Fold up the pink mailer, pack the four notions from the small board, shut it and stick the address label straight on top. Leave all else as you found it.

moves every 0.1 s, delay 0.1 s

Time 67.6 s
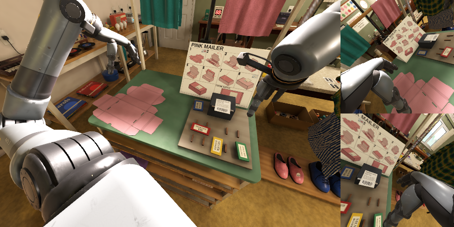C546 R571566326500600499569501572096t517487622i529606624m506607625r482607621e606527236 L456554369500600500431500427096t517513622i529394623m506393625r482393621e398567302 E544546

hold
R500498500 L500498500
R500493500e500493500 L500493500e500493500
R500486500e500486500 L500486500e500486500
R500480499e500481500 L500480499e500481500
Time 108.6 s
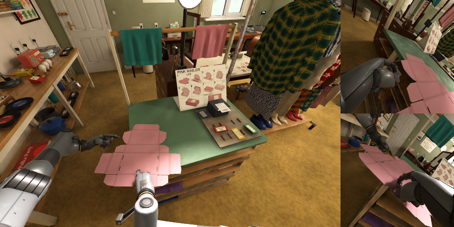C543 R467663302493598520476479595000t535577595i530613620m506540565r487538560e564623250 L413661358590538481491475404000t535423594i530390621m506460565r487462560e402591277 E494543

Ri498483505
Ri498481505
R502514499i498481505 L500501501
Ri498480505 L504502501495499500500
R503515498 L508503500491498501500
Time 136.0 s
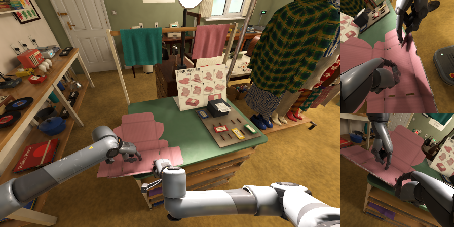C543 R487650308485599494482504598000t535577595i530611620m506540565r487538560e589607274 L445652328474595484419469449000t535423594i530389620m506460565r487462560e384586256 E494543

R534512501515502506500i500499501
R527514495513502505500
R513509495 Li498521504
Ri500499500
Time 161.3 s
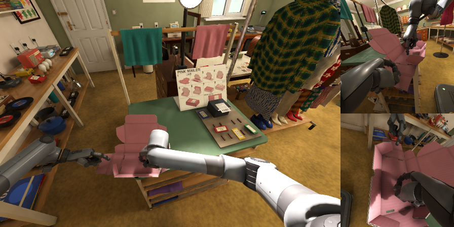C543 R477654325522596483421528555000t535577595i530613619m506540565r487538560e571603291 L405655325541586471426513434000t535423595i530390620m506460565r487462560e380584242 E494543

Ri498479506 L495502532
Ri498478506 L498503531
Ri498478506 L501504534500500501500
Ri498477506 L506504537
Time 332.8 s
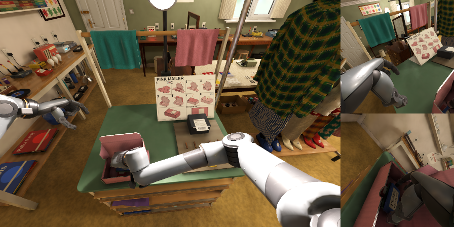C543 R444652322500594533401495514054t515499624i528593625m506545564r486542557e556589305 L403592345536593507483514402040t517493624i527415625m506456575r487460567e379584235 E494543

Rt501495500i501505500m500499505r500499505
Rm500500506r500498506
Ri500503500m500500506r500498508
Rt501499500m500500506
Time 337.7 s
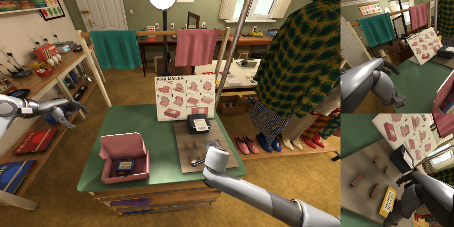C543 R553651332529596502505496600068t516489622i529603624m506544575r487540567e608600249 L403592345536593507483514402040t517493624i527415625m506456575r487460567e379584235 E494543

R500506500
R500502500
hold
hold
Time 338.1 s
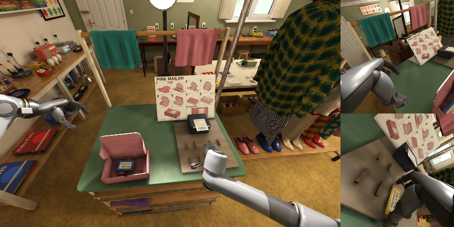C543 R553655332529596503504496600068t516489622i529603624m506544575r487540567e607601249 L403592345536593507483514402040t517493624i527415625m506456575r487460567e379584235 E494543

Rt501500500
hold
R500501500
hold
R500501500
hold
R500502500
hold
Rt502501501i500501500
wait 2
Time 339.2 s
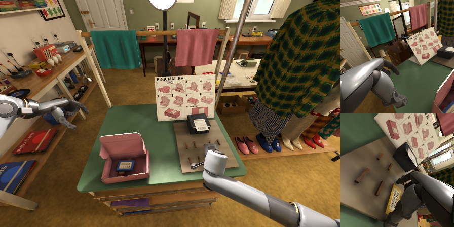C543 R553655332529596503504496600069t516488622i529604624m506544575r487540567e607601249 L403592345536593507483514402040t517493624i527415625m506456575r487460567e379584235 E494543

Rt502503501i500496501
Rt501507501i499490501
Rt501512501i499488500
Rt501505502i500496501
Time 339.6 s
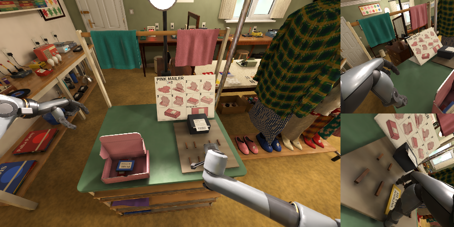C543 R553655333529596503504496600065t516491622i528600625m506544575r487540567e607601249 L403592345536593507483514402040t517493624i527415625m506456575r487460567e379584235 E494543

Rt500509503i499492502m500500497r500500498
Rt500512502i499487502r500500497
Rt501513502m500500497
Rm500500497r500500497
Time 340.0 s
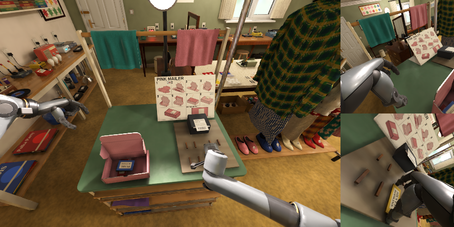C543 R552654333529596503505495600056t516497624i528595626m506544572r487540564e607601249 L403592345536593507483514402040t517493624i527415625m506456575r487460567e379584235 E494543

Rm500500497r500500497
Rt502512501m500500497
Rm500500497r500500497
hold
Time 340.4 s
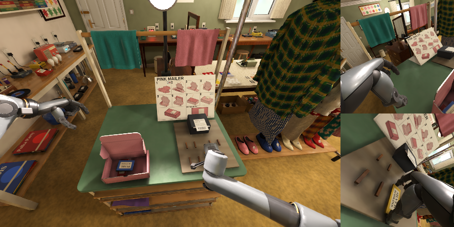C543 R552654333529596503505495600056t516497624i528594626m506544569r487540561e607601249 L403592345536593507483514402040t517493624i527415625m506456575r487460567e379584235 E494543

Rm500500497r500501497
hold
Rm500500497r500501498
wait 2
Rt502513502m500501499r500501499
hold
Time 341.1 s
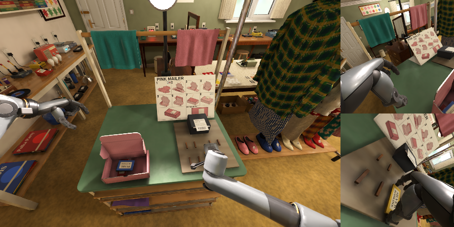C543 R552654333529596503505495600056t516497624i528594626m506545564r487542557e607601249 L403592345536593507483514402040t517493624i527415625m506456575r487460567e379584235 E494543

hold
R501501501
R502502501t501514502i499489501
Rt501514501
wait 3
R501502501
hold
hold
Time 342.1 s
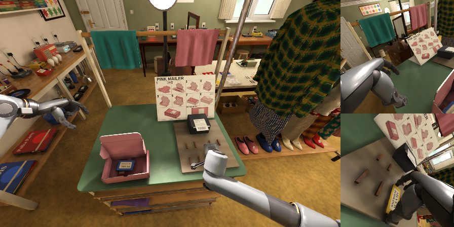C543 R553654332529596503505495600055t516497624i528593626m506545564r486543557e607601249 L403592345536593507483514402040t517493624i527415625m506456575r487460567e379584235 E494543

R501501501
hold
R501500501
R501499501
R501494502
R501490502
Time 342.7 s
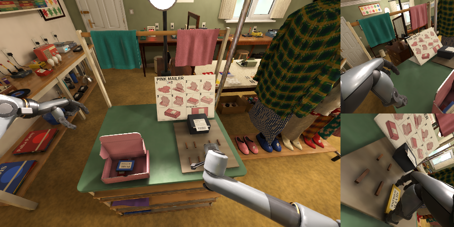C543 R553654332529596503505496600054t516498624i528592626m506545564r486543557e607601249 L403592345536593507483514402040t517493624i527415625m506456575r487460567e379584235 E494543

R500492500i499490500
R500494500t501508500i499491500
hold
hold
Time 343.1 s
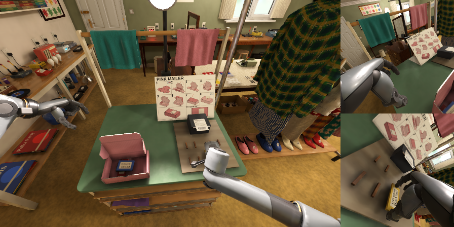C543 R553651332529596503505496600046t516504625i527589626m506545564r486543557e608600249 L403592345536593507483514402040t517493624i527415625m506456575r487460567e379584235 E494543

Rt501509500i499490499
hold
R500497500
R500485499t502512500i499488500
R500473499
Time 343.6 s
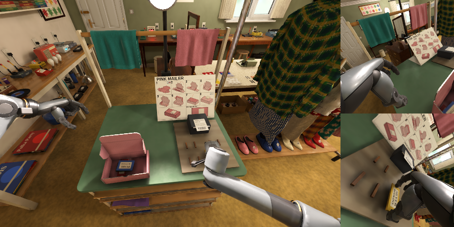C543 R553649332529596503504496600047t516503624i527589625m506545564r486543557e608600249 L403592345536593507483514402040t517493624i527415625m506456575r487460567e379584235 E494543

R496470498500498500500
R490473497500495500500e503494508
R479482494501488500500e504494507
R468490491501480501500
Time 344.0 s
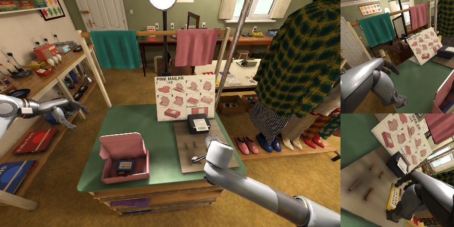C543 R549638332529596505499495600046t516504624i527589625m506545564r486543557e609598251 L403592345536593507483514402040t517493624i527415625m506456575r487460567e379584235 E494543

R462494490501477501500
R460496489502477501500
R459497488502476501500
R460497489501476502500
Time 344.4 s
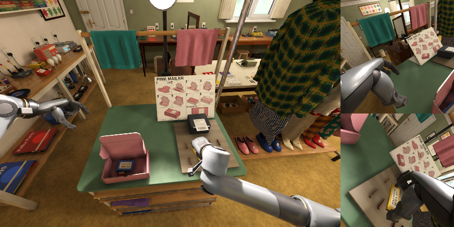C543 R533635327524596516465493594046t516504624i527589625m506545564r486543557e609598254 L403592345536593507483514402040t517493624i527415625m506456575r487460567e379584235 E494543

R460497489501476502500e498498513
R460497489501476502500e496498516
R460497489501476501500e494500517
R459496489501476502500e492501518
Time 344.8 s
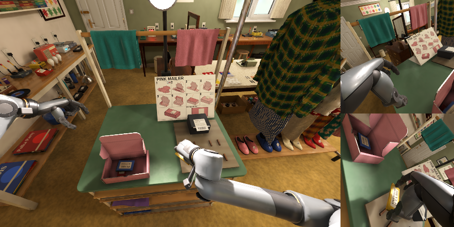C543 R515634323515596525435490575046t516504624i527589625m506545564r486543557e608597259 L403592345536593507483514402040t517493624i527415625m506456575r487460567e379584235 E494543

R459497489501476502500e491500520
R459498490501477502500
R456499490501479502500
R453500490501482501500
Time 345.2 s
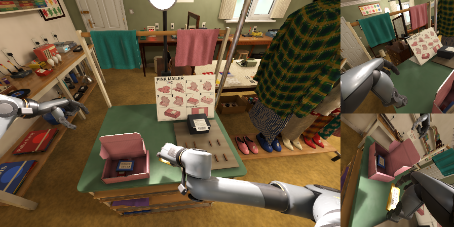C543 R497633319504595531413488548046t516504624i527589625m506545564r486543556e603598268 L403592345536593507483514402040t517493624i527415625m506456575r487460567e379584235 E494543

R450502490501485501500
R448503489500487501500
R447504489500488501500
R447504490501489501500
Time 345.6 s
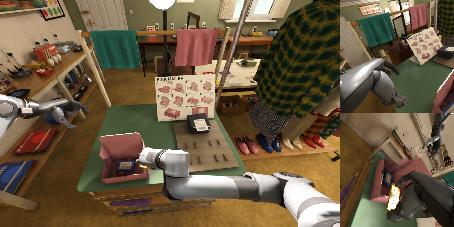C543 R475634314496595532405487528046t516504624i527589625m506545564r486543556e590603279 L403592345536593507483513402040t517493624i527415625m506456575r487460567e379584235 E494543

R450504494501490502500
R456504499500491501500
R465505508500494501500
R473505516500498501500
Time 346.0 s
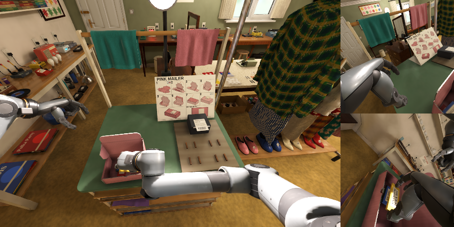C543 R454635313491594532402486514046t516504624i527589625m506545564r486543556e572606287 L403592345536593507483514402040t517493624i527415625m506456575r487460567e379584235 E494543

R478506521e479495512
R481507521
R488515516
R495523510
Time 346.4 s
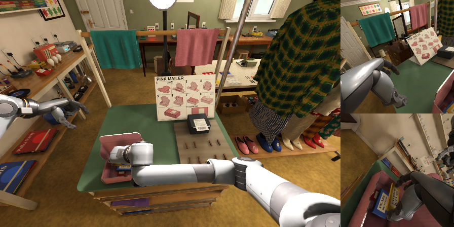C543 R445638321491594532402486513046t516504624i527589625m506545564r486543556e562604292 L403592345536593507483514402040t517493624i527415625m506456575r487460567e379584235 E494543

R500524504
R501519502
R501513501
R500508501
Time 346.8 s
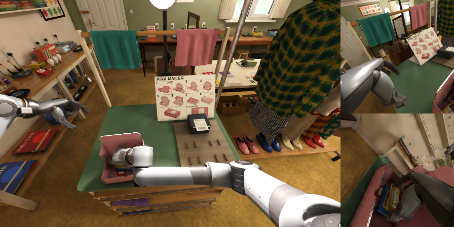C543 R444648323490594532402485513046t516504624i527589625m506545564r486543556e560606290 L403592345536593507483514402040t517493624i527415625m506456575r487460567e379584235 E494543

R500504500
hold
hold
hold
Rt501506500i499493500
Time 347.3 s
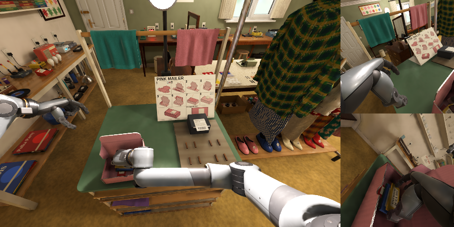C543 R444649323490594532402485513046t516504624i527589625m506545564r486543556e560606289 L403592345536593507483514402040t517493624i527415625m506456575r487460567e379584235 E494543

Rt500501500i500501500
Rt500499500
Rt500498500i500502500
Rt500497500i500502500
Rt500495500i500505500m500499502r500499502
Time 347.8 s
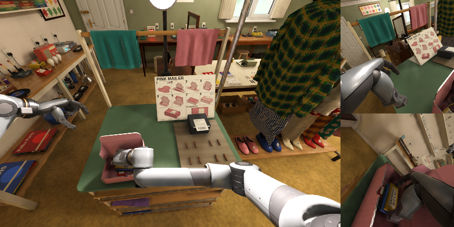C543 R444649323490594532402485513049t516503624i528591625m506545564r486543556e561606289 L403592345536593507483514402040t517493624i527415625m506456575r487460567e379584235 E494543

Rt501491500i501508500m500500506r500499505
Rt501492500m500500506r500498506
Rm500500506r500498506
Ri500501500m500500505r500499505
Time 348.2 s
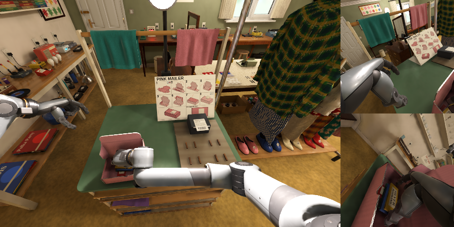C543 R444649323490594532402485513062t517493624i528599625m506545569r487541562e561606289 L403592345536593507483514402040t517493624i527415625m506456575r487460567e379584235 E494543

Rt500499500m500499505r500500504
hold
hold
hold
R501492495
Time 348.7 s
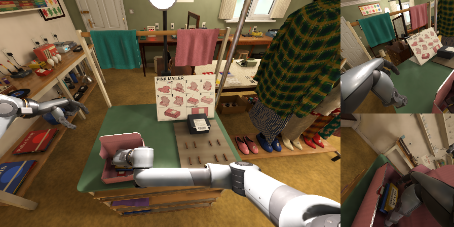C543 R444649323490594532402485513063t517492623i528600625m506544575r487540566e561606289 L403592345536593507483514402040t517493624i527415625m506456575r487460567e379584235 E494543

R502478486
R510470476
R522472468
R523476470499505502500
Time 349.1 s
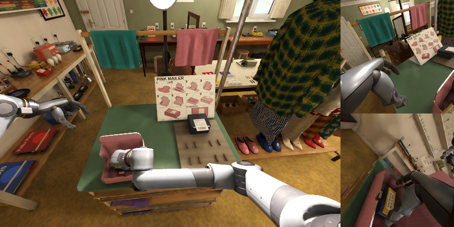C543 R446642317490594532402485513063t517492623i528600625m506544575r487540566e563606289 L403592345536593507483514402040t517493624i527415625m506456575r487460567e379584235 E494543

R515478479496514505500
R505478488494521507500
R497477494493525508500
R494477497493527509500e476516479
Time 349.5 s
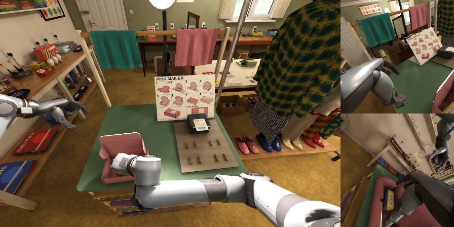C543 R452631307489595529407480531063t517492623i528600625m506544575r487540566e567611281 L403592345536593507483514402040t517493624i527415625m506456575r487460567e378584235 E494543

R494477497493528509500e472513480
R494477497493527509500
R494477497493527510500
R493477500494527509500
